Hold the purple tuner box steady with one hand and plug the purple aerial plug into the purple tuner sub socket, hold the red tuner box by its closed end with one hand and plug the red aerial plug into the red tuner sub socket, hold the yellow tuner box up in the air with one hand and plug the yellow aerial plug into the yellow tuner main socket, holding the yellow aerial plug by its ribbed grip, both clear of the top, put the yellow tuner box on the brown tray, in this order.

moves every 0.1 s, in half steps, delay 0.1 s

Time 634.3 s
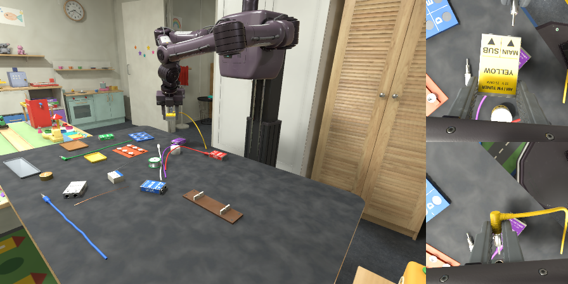C519 R454565540500600500599500514011e433471606 L455564514495594533599500515044e516482446

hold
R502498499
hold
hold
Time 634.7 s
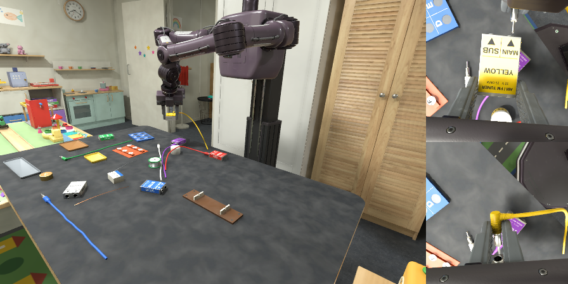C519 R454565540500600500599500514011e433471605 L455564514495594534599500515044e515482446

hold
hold
R504500501
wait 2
R502498501
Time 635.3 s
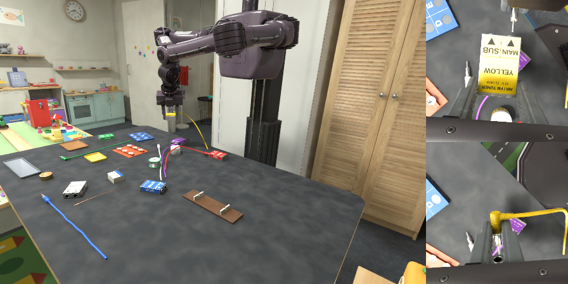C519 R454565540500600500599500514011e433471605 L455564514495594534599500515044e515482446

hold
R502498492500498500500
R502496480e495492475
R503496476500498500500e495484469
R504496478e496484472
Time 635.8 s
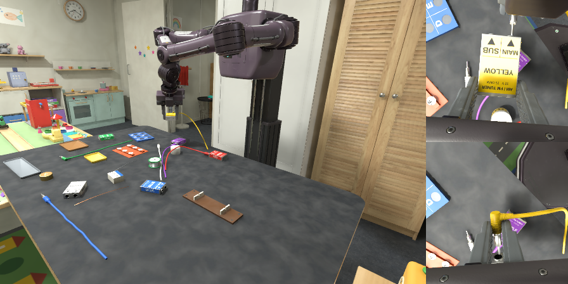C519 R454565538500600500599500515011e432470603 L455564514495594534599500515044e515482446

R505498483e497490476
R504498487
R503498488 L503498505
R503496488 L502498509
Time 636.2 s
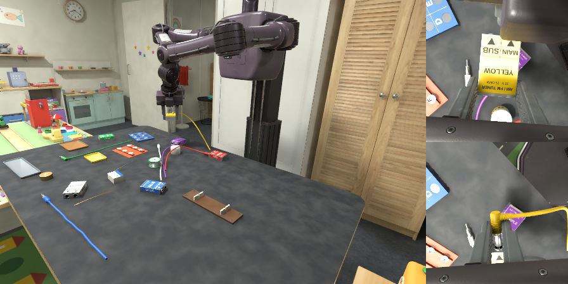C519 R454565535500600501599500515011e432468598 L455564514495594533599500515044e515483446

R504496487498500501500 L501500511
R506500487 L502500509
R506500487 L503500511504498501500
R504496487496500499500
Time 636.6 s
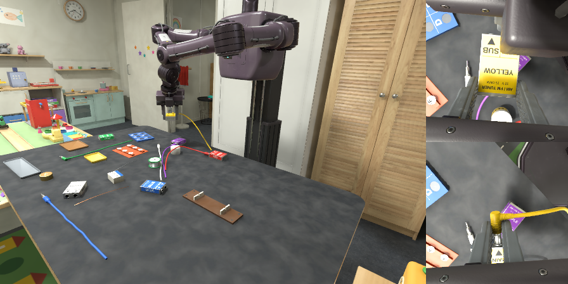C519 R455565533499600501599501515011e431468596 L455564514496594533599500515044e515483446

R505494485 L500498515
R505496485494500500500
R506496485
R506496485 L501498517
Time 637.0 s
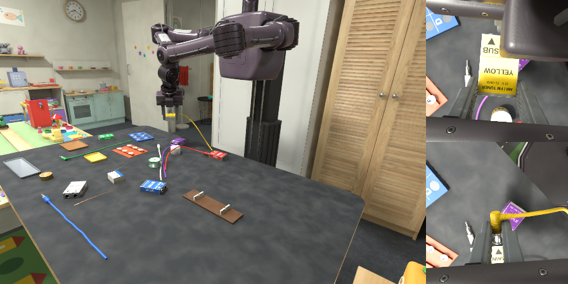C519 R455565533499600501599500515011e431468595 L455564514495594533599500515044e515483446

hold
hold
R504494493496498499500 L502496509504500501500
R504494501498498499515 L503494503501502502500
hold
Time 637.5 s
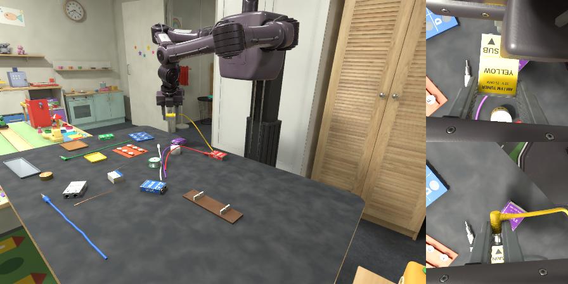C519 R455565533500600501599500515011e431468596 L455564514495594533599499515044e515483446

R504498501 L504498501
hold
hold
hold
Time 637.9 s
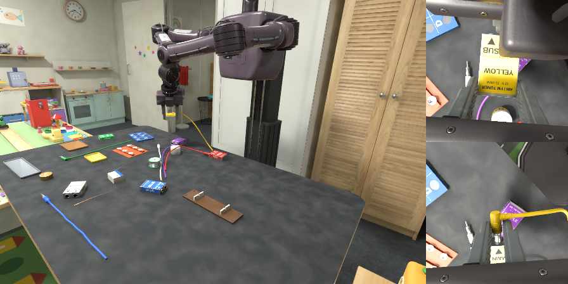C519 R455565533500600501599500516021e431468596 L455564514495594533599500515044e515483446

hold
R502498501502500494500 L502498499500500506500
R504498499503500484500 L502496499497500516500
R505498497504500472500 L502496499496500528500
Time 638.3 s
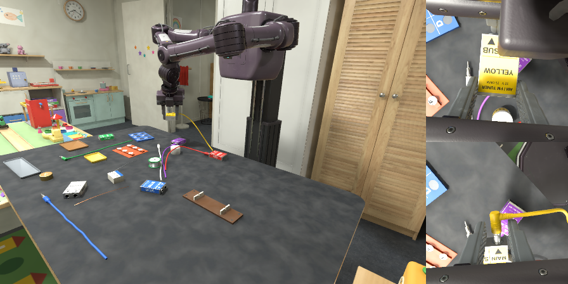C519 R455565533501600501599498516026e431468597 L455564514493594533599502515044e516483445

R504498499504500464500 L502496501496500536500
R504498499505500462500 L502494499494500540500
R504498501506500460500 L502494501496500541500e540508470
R505498506506500460500 L504494501496500541500
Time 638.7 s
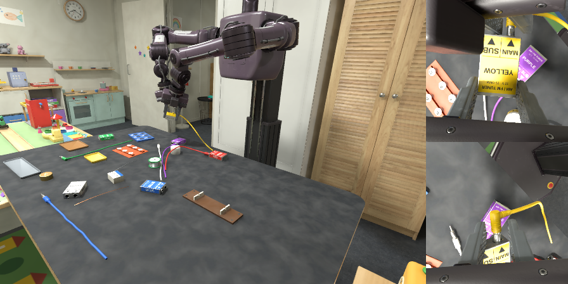C519 R455564533526596504595473515026e432470598 L454563514469591529595528514044e523485439

R503498511508500461500 L504494499494500540500
R504498514507500462500e496504470 L504496501495500538500
R503498509505500468500e496494463 L504496501496500534500
R500498506502500478500e496494470 L504494499497500524500
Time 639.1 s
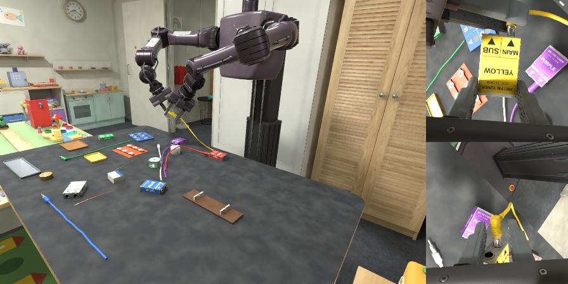C519 R455564535554583509582445513026e431472595 L455563514444578526583555512044e532488433

R503498505502500486474 L504496499497500516500
R503498503 L502498501
R503498503501500498500
R502498501
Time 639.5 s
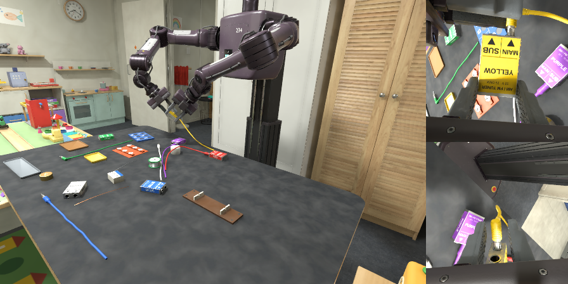C519 R455564536564576510575435513024e431471591 L455562514434571524575566511044e536490431

hold
hold
hold
R505498497 L501500502
R506498493 L501500504502502501500
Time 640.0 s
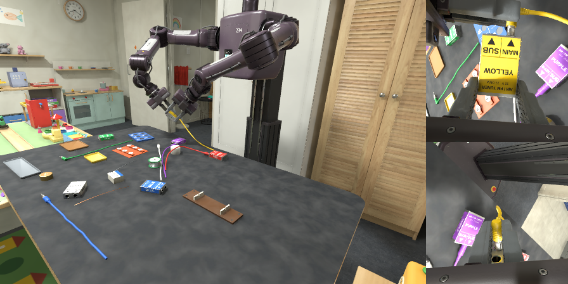C519 R455564536564576510575435512011e431471591 L455562514434571525575566511044e536490431

R507500490498500499500 L500500508
R508500488
R506496485496500499500 L500498515
R505492485
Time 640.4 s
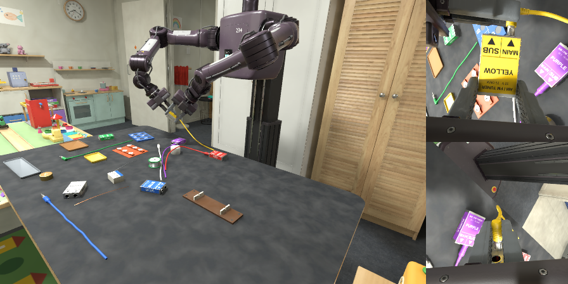C519 R455565536564576510575435511011e431472590 L455563514435571525575565510044e536490431

R506494481 L500496515506500502500
R508496479
R508496479
R506494479
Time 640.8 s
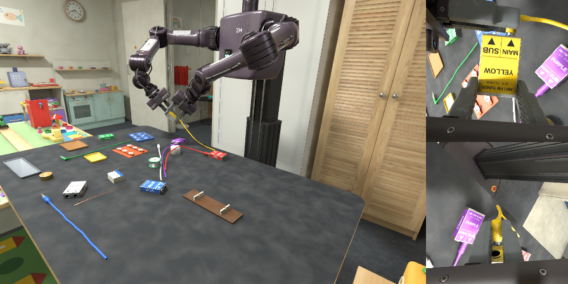C519 R455565534564576510575435511011e431472589 L455563514434571525575565511044e536491431

R508494481 L500498515
R509496484 L499498516
R508494481
R506492481 L498496520
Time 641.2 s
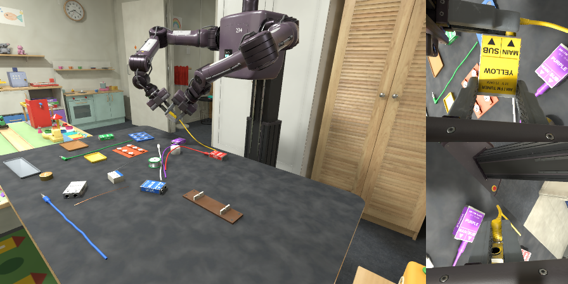C519 R456565533564576511575435511011e431472588 L455563514434571524575565511044e536491431

R508494479
R510496480
R508494481
R505492483 L500494521
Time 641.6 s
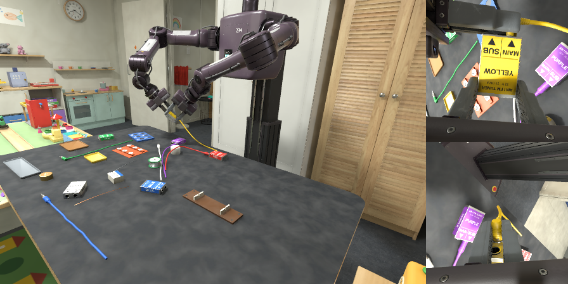C519 R456565532564576511575435510011e431472587 L454563514434572524575565511044e536491432

R506492487 L502494515
R506494493494500498500 L505494510504502501500
R505494497 L505494506
R502496501498498499500 L505496504501502502500
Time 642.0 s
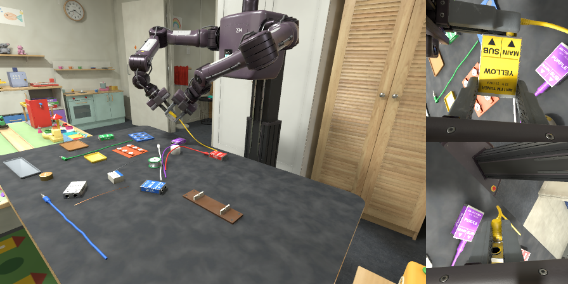C519 R456564532565576511575435511011e431472587 L455562514434571524575565511044e536491431

R501498502 L504496501
hold
R502498501
hold
R502498501498500501517
hold
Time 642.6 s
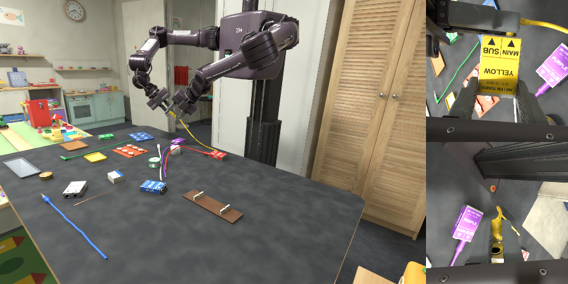C519 R456564533565575511575434512011e431472587 L455562514434571524574566511044e537491431

hold
hold
hold
hold
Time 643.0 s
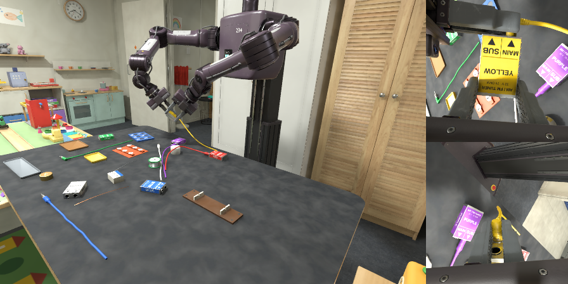C519 R456564533564576510575435512018e431472588 L455562514434571524574566511044e537491431

R499494502
R483476508e503470490
R467458513e502452492
R474468511e502470494
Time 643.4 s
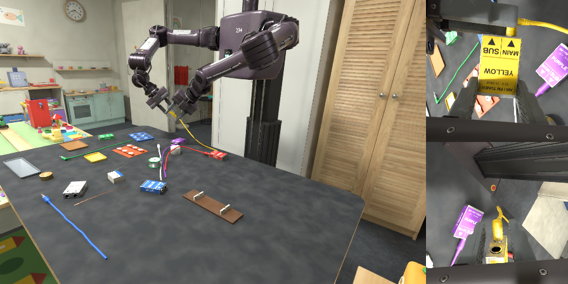C519 R454562533564576510575435512028e431469588 L455562514434571525574566511044e537490431

hold
hold
R504498499
hold
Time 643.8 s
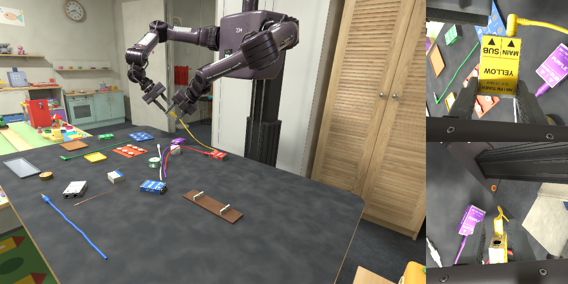C519 R450558535564576510575435512028e431465588 L455562514434571525574566511044e537491431

hold
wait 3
B500500498
B501501491
B502502482
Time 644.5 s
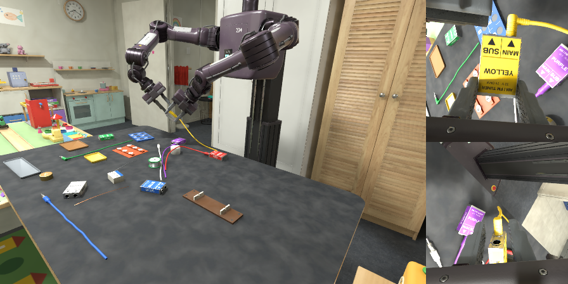C519 R450558535564576510575435512028e431465588 L455562514434571525574566510044e537491431

B503502473
B504503464
B504504456
B505505448
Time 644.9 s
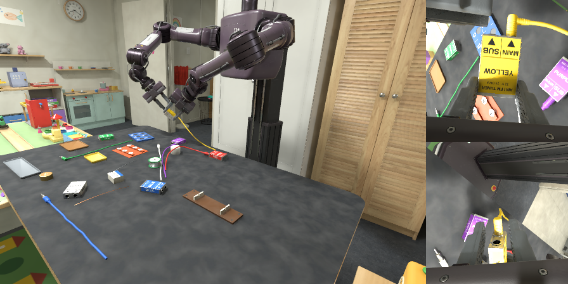C519 R448558543565576504576435505028e434465596 L451562522437571531575566503044e527491431

B506505441
B507505435
B507506431
B508507426
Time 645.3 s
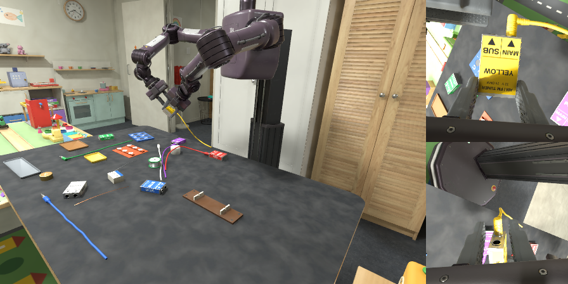C519 R448558559565576491575435491028e443465614 L446562538443571542574566489044e505491434

R504498499 B508507423
B508506421
B508506421
B508507421
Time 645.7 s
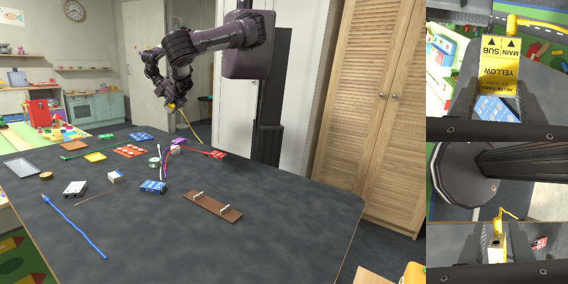C519 R451558580561576476571435473028e459465633 L445562559455571555570566472044e477491445

B508507423
B508506425
B508506429
B507506434
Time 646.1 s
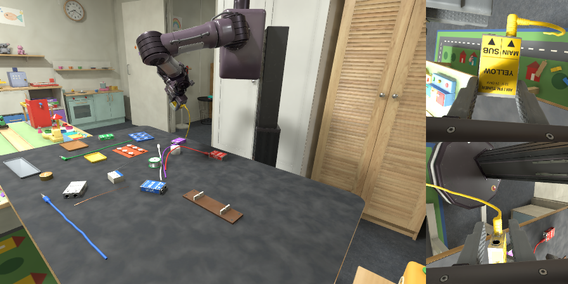C519 R460558598553576462562435457028e480465649 L448562580469571564561566456044e453491461

B506505439
B505504445
B505504453
B504504461
